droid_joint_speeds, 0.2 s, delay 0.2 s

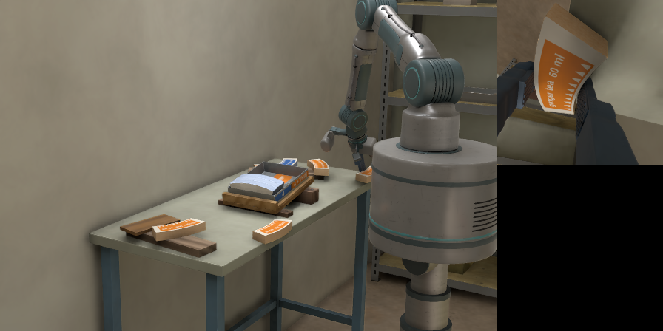R joints 24 61 103 -103 21 147, 547 -329 27, 17 -46 -87, 94 33 1, 53. Torso joints 304. Camera -1167 1607 704, 75 -61 -25, -63 -77 1

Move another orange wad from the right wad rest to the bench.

[0.00, 0.01, -0.01, 0.00, 0.00, -0.01, 0.52, 0.000]
